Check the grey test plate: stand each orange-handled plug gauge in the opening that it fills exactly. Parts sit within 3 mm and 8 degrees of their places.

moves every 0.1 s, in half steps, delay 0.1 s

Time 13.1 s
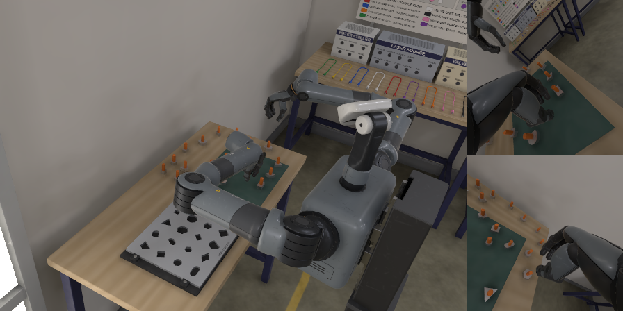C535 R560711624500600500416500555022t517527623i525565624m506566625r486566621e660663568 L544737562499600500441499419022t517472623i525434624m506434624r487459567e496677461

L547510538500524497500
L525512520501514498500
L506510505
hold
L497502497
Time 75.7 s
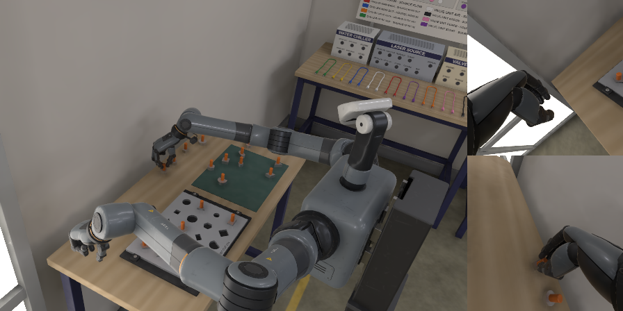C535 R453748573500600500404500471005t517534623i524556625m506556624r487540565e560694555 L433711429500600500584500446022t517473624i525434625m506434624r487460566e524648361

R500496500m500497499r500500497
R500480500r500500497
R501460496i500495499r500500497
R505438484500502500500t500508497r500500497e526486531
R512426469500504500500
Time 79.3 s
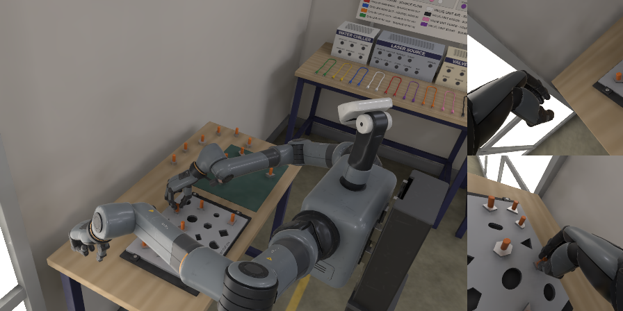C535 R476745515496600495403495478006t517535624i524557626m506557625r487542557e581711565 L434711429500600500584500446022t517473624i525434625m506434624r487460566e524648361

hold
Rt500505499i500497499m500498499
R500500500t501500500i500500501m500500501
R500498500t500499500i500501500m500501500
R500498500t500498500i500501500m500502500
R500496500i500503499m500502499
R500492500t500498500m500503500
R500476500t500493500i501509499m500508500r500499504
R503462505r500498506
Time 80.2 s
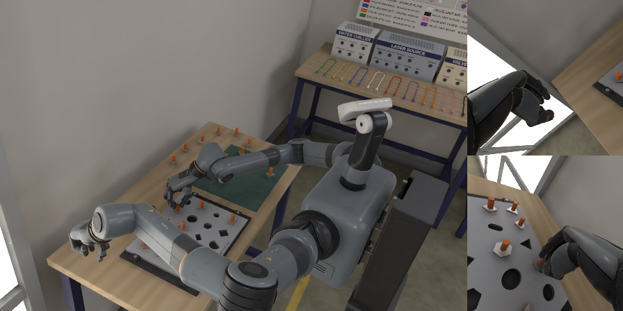C535 R476743515496600495403495478014t517531624i525561625m506561625r487542558e580710565 L433711429500600500584500446022t517473624i525434625m506434624r487460566e524648361

R523462532t500497500i501505500r500498506
R545472562501500498500r500499505
R559484579r500500504e567478544
R563494585501500498500
R561500586503500497500
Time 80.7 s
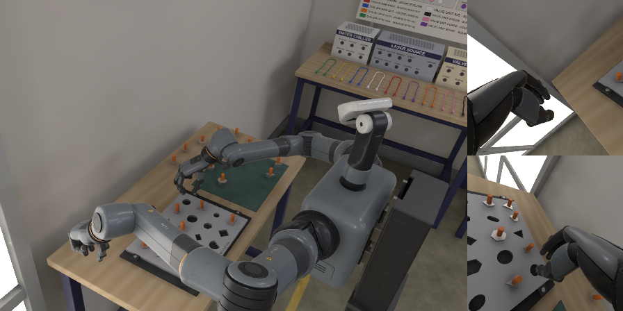C535 R489737533496600497402496478022t517528624i525566625m506566625r487540566e594705575 L434711429500600500584500446022t517473624i525434625m506434624r487460566e524648361

R561500583
R560500582503500497500
R561500583503502497500
R561500583503502497500
R560502582503500497500
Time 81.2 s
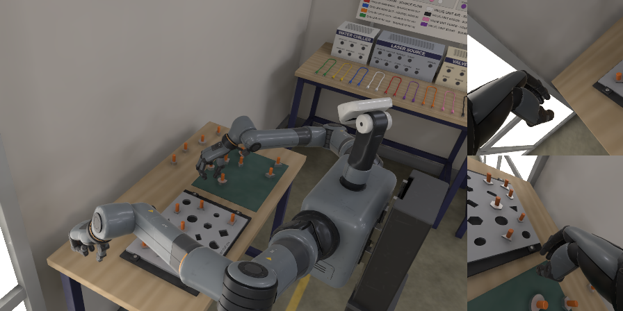C535 R504737554498600499402498479022t517528624i525566625m506566625r487540566e616699581 L433711429500600500584500446022t517473624i525434625m506434624r487460566e524648361

R548508568503500497500
R535512549
R520512526
R506510508
R500506500
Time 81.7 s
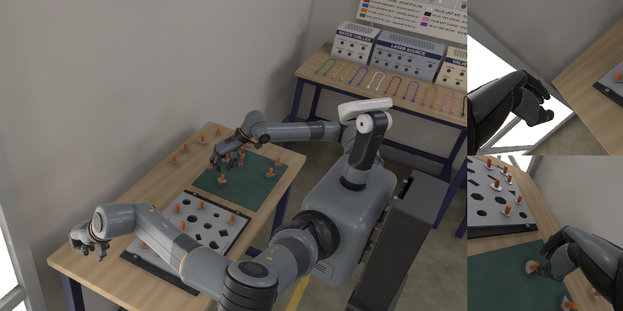C535 R512739566499600500402499479022t517528624i525566625m506566625r487540566e625695581 L434711429500600500584500446022t517473624i525434625m506434624r487460566e524648361

hold
hold
R500500500
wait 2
R500512500501500498500
R503524500t500501500i500499500m500499500
R504528498t500505499i500497499m500497499
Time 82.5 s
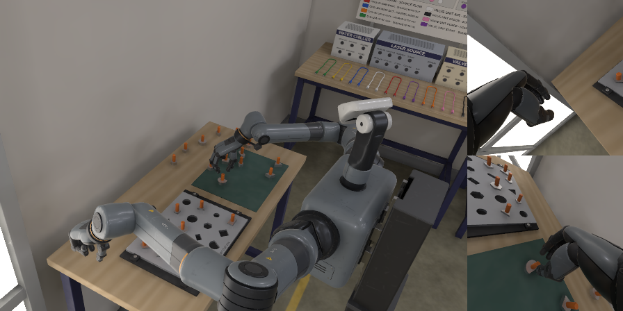C535 R512742565500600500402500479022t517528624i525566625m506566625r487540566e625696581 L433711429500600500584500446022t517473624i525434625m506434624r487460566e524648361

R503526500t500502500i500497500m500497500
R500520500t500505500i500495500m500495500
R500510500m500495500
Rt500504500i500495500m500495500
Rt500504500i500495500m500495500
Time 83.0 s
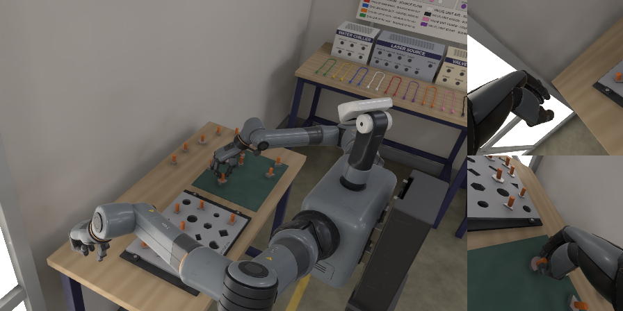C535 R512747565500600500402500479011t517533624i525561625m506560625r487540566e625698581 L433711429500600500584500446022t517473624i525434625m506434624r487460566e524648361

R500500500t500501500i500495500m500495500
Rt500499500m500495500
Rt500504499i500498499m500499499
Rt501509497i500497498m500499498r500500499
Rt501510497m500499498r500500497
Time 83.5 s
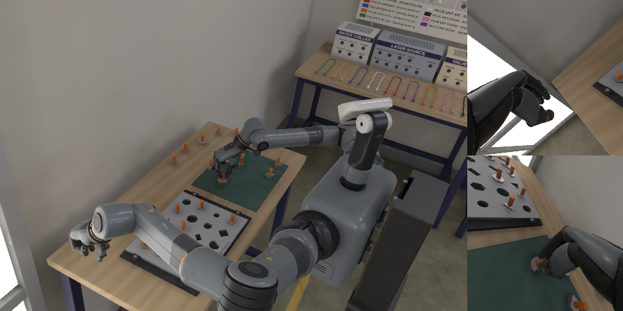C535 R512747565500600500402500479006t517534624i524557625m506556625r487540566e625698581 L433711429500600500584500446022t517473624i525434625m506434624r487460566e524648361

Rm500498499
R500496500t501507498i500496499m500497499r500500497
R500476500m500496499r500500497
R499452494500502500500
R499434473500510500500t501508498i500495498m500496498r500500497
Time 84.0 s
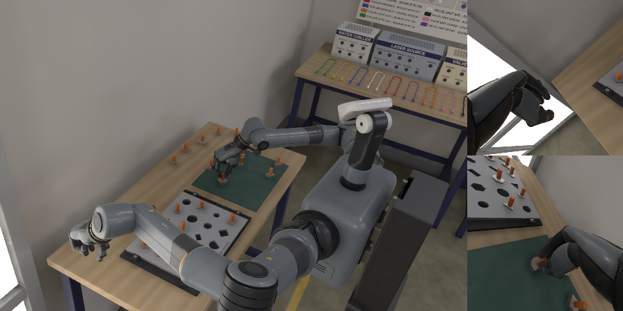C535 R512742565500600500402500480005t517536623i524557625m506556625r487540561e625696581 L433711429500600500584500446022t517473624i525434625m506434624r487460566e524648361

R499430445500516500500e489478507
R497448418500520500500t501510497i500494498m500496498r500501497
R498476398500522500500
R497494389500522500500r500501498
R496498388500520500500r500501499
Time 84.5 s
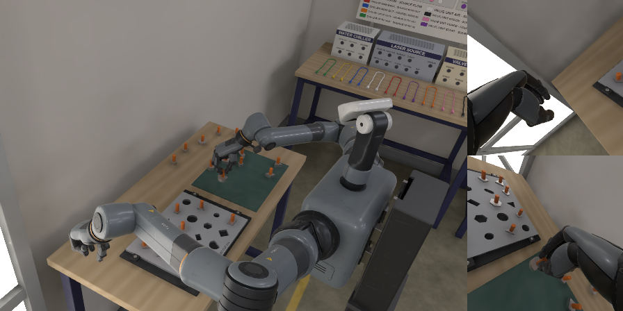C535 R512731545500600500400500496004t517536623i524557624m506556624r487541558e618698581 L434711429500600500584500446022t517473624i525434625m506434624r487460566e524648361

R496500388499520502500
R496500388499520502500
R497500389500520500500
R497500389500520500500
R497500387500520500500
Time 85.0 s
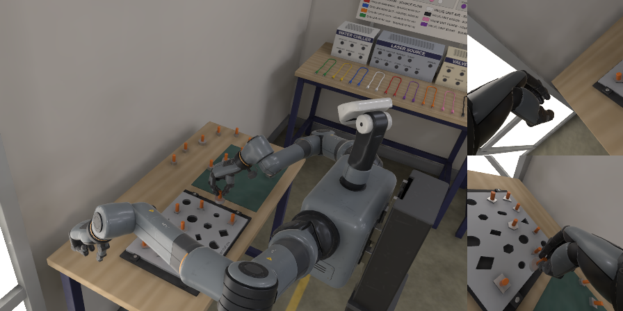C535 R511731512500600500402500518004t517536623i524557624m506556624r487542557e595708573 L433711429500600500584500446022t517473624i525434625m506434624r487460566e524648361

R497500387500520500500
R497506389500520500500e400514429
R499516396500520500500
R499532425502516501500
R500542456499512502500
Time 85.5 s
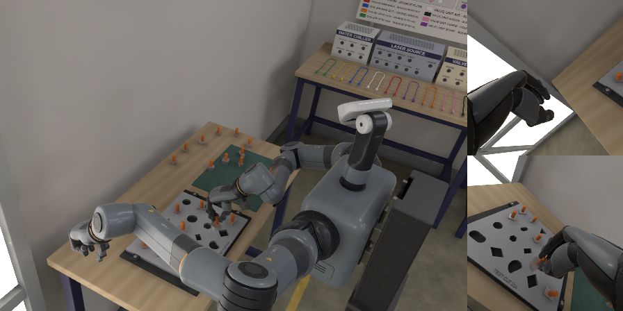C535 R511734486500600500406500534004t517536623i524557624m506556624r487542557e571714555 L433711429500600500584500446022t517473624i525434625m506434624r487460566e524648361

R501538483499506502500
R503526497
R502514501
R500506500
hold
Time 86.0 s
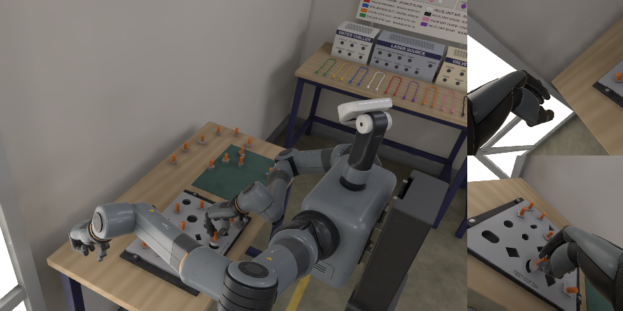C535 R511741482499600500408499538004t517536623i524557624m506556624r487542557e571716553 L433711429500600500584500446022t517473624i525434625m506434624r487460566e524648361

hold
hold
hold
R503502497500492503500
R505506494499484507500
R504508495499488507500
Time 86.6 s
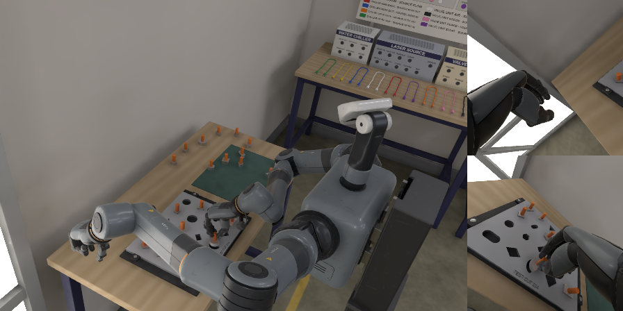C535 R511742481498600500406498534004t517536623i524557624m506556624r487542557e573716555 L433711429500600500584500446022t517473624i525434625m506434624r487460566e524648361

R501510498
R500512500500498500500
R500512500
R500510500
R502506501
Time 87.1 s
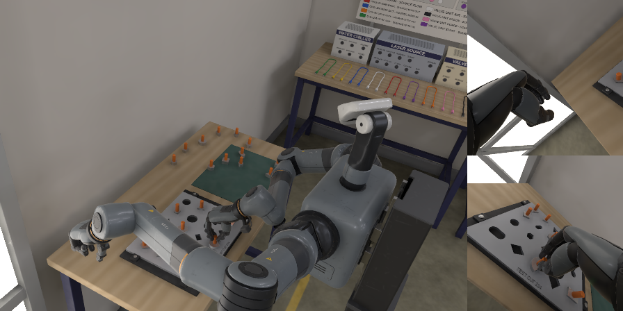C535 R511745481496600500405496530004t517536623i524557624m506556624r487542557e574717556 L433711429500600500584500446022t517473624i525434625m506434624r487460566e524648361

hold
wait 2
Rt500505499i500497499m500498499
R500498500t500501500i500500501m500499500
R500496500t500499500i500501500m500501500
Rt500498500i500502500m500502500
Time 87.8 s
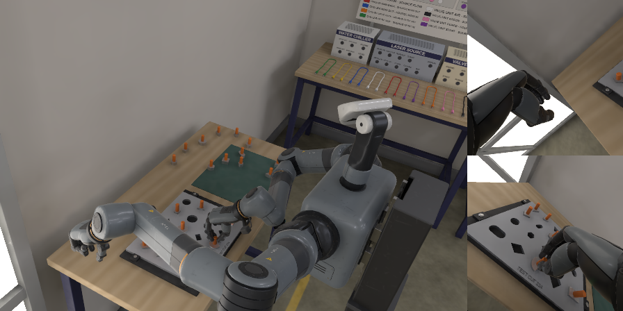C535 R511745481496600500405496530006t517535624i524558625m506556625r487542557e574717556 L433711429500600500584500446022t517473624i525434625m506434624r487460566e524648361

R500496500i500502499m500502499
R500492500t500498500i500503500m500503500
R500478500t500494500i501507500m500508500r500499504e492488501
R501464506r500499505e491484505
R495464537r500499505e513482526
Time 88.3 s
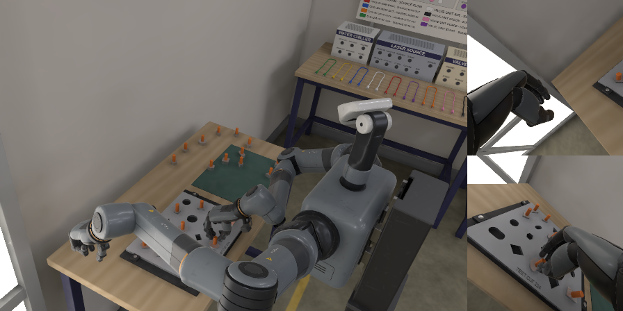C535 R511740481496600500405496530019t517529624i525565625m506564624r487541560e573715556 L433711429500600500584500446022t517473624i525434625m506434624r487460566e524648361

R492472573r500499505
R491484596501498498500r500499504
R491494603r500500503
R489498602498498499500r500500502
R489500602498496499500
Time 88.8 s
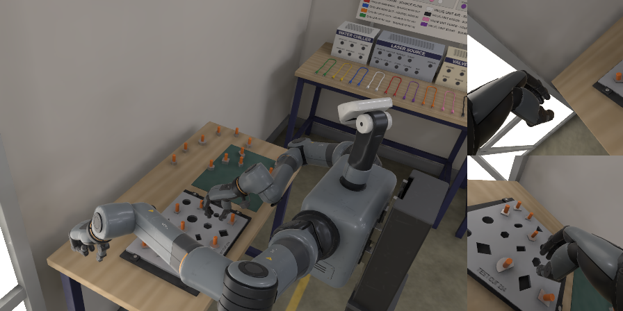C535 R508736506496600500404497529022t517528624i525566625m506566624r487540566e588710570 L434711429500600500584500446022t517473624i525434625m506434624r487460566e524648361

R489500602501498498500e566466543
R489498602501498498500e561464536
R489498602
R491500603500498500500
R490498601501498498500
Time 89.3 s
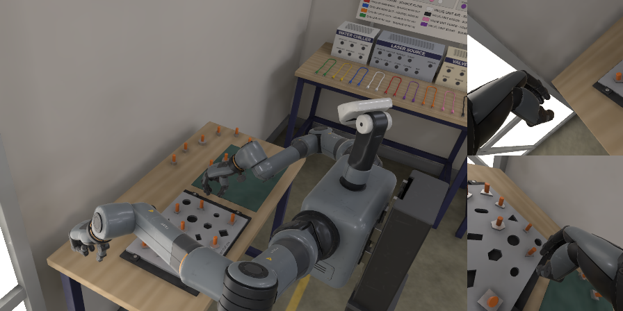C535 R506737531497600500404498527022t517528624i525566625m506566624r487540567e606701579 L433711429500600500584500446022t517473624i525434625m506434624r487460566e524648361

R489498602
R489500602500498500500
R489500602500498500500
R490498601501498498500
R490498601
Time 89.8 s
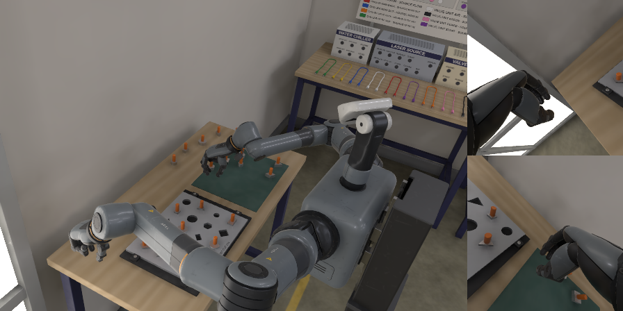C535 R502736562499600500403499524022t517528624i525566625m506566624r487540567e614695582 L434711429500600500584500446022t517473624i525434625m506434624r487460566e524648361

R489500602500498500500e511474506
R490502598e502480504
R492506579500498500500
R496512556
R499512530
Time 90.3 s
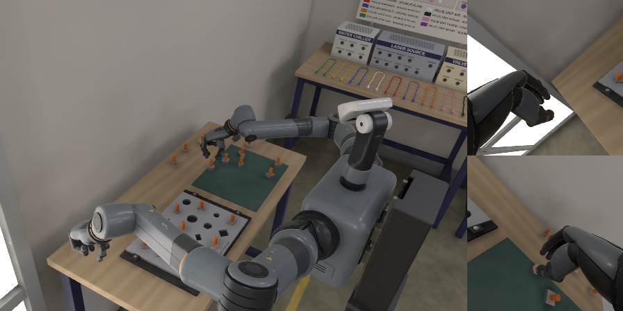C535 R500738584499600500403499522022t517528624i525566625m506566624r487540567e615691583 L433711429500600500584500446022t517473624i525434625m506434624r487460566e524648361

R500508510
R500506500
hold
hold
hold
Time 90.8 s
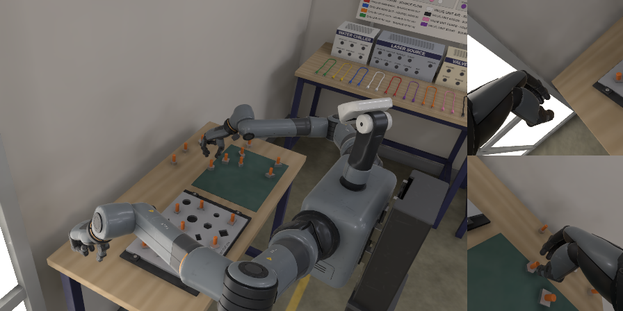C535 R499739586499600500403499523022t517528624i525566625m506566624r487540567e615692583 L433711429500600500584500446022t517473624i525434625m506434624r487460566e524648361

R500514497500500497500
R501528496t500502500i500498500m500498500
R501534496t501504499
R500530497t500502500i500498500
R500520500t500504500i500495500m500495500
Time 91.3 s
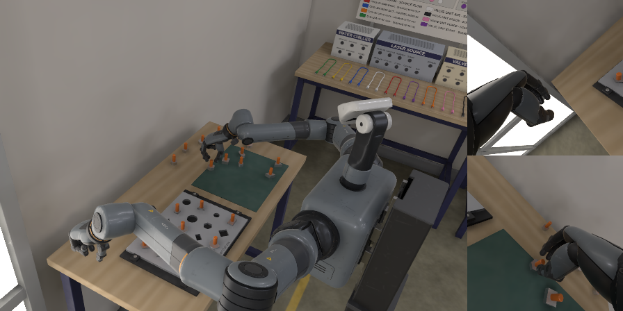C535 R499746585500600500403501523018t517530623i525564625m506564624r487540567e614695582 L433711429500600500584500446022t517473624i525434625m506434624r487460566e524648361

R500510500
R500504500t500504500i499495500m500495500
Rt500504500i499495500m500495500
Rt500504500i499495500m500495500
Rt500499500i499494500m500495500
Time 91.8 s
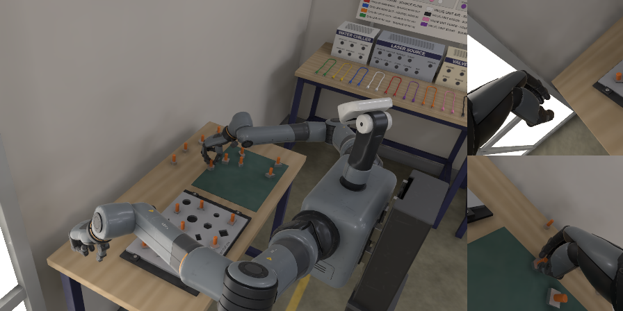C535 R499747586500600500403500523007t517534624i524557625m506557625r487540567e614695582 L433711429500600500584500446022t517473624i525434625m506434624r487460566e524648361

Rt500501499i500498499m500499499
Rt501506498i500498498m500498498r500500499
Rt501512497i500498498m500497498r500500497
Ri500497499
R501496498t500507498r500500497
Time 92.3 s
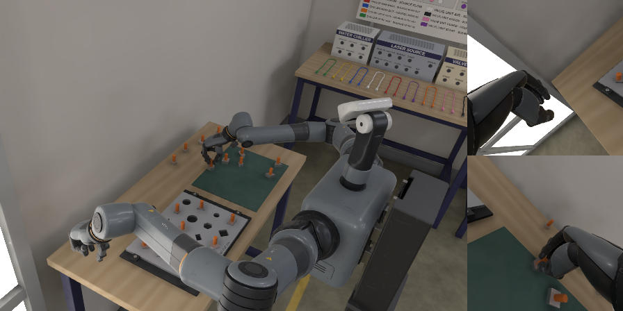C535 R499747586500600500403500523004t517536623i524556624m506557625r487540564e614695582 L433711429500600500584500446022t517473624i525434625m506434624r487460566e524648361

R501476498r500500497
R501454496r500500497
R500432474500498500500r500500497
R500424449500496500500t501507498m500495498r500500497
R503444420500494500500t501508498i500496499
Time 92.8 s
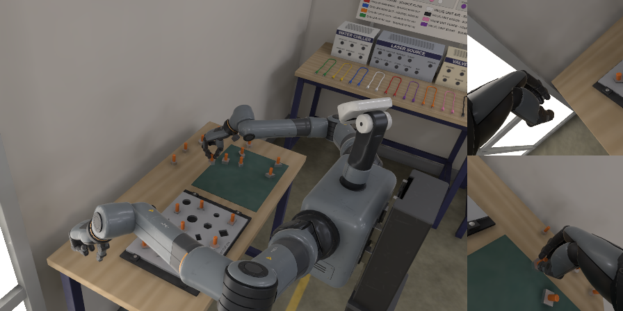C535 R500733578500600500402500521004t517535623i524556625m506557625r487540559e614691583 L433711429500600500584500446022t517473624i525434625m506434624r487460566e524648361

R504472400500494500500t501509497i500495498m500494497r500501498e492494501
R504492390500496500500e486504499
R504498390500496500500r500501499
R504500387500494500500i500496499r500501499
R504500387500494500500
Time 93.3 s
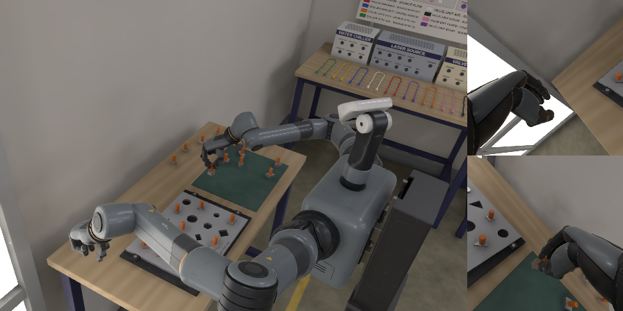C535 R501731551500600500401500516004t517536623i524555624m506556624r487541557e610693582 L433711429500600500584500446022t517473624i525434625m506434624r487460566e524648361

R504500387500494500500
R506500389498494499500
R506502389498494499500
R503502389500494500500e438518478
R504508390500496500500e435518473
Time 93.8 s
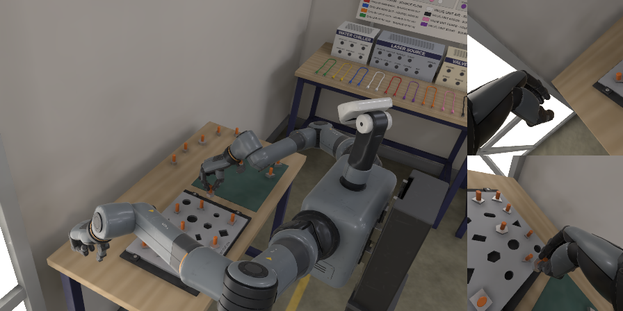C535 R503731520500600500401500511004t517536623i524555625m506557624r487542557e595699577 L433711429500600500584500446022t517473624i525434625m506434624r487460566e524648361

R505516396500496500500
R503532423499496502500
R503544456499496502500
R502538481
R501524496
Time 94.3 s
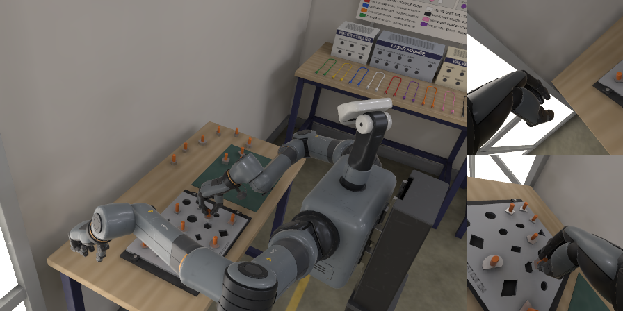C535 R504740502499600500400499508004t517536623i524555625m506557624r487542557e586706571 L433711429500600500584500446022t517473624i525434625m506434624r487460566e524648361

R502514501
R502508501
hold
hold
hold
R500502500500498500500
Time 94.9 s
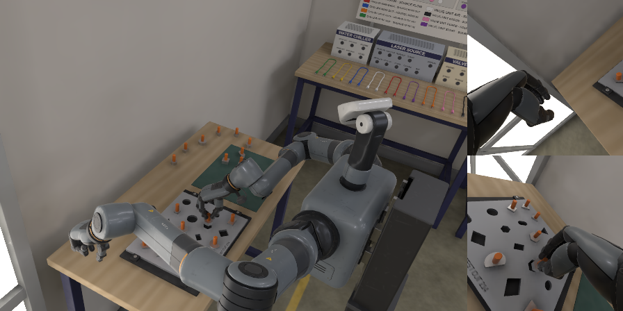C535 R504741502499600500400499508004t517536623i524555625m506557624r487542557e587707571 L433711429500600500584500446022t517473624i525434625m506434624r487460566e524648361

R500506497497496503500
R501508496498494506500
R501510496
R501512498499498502500
R500512500
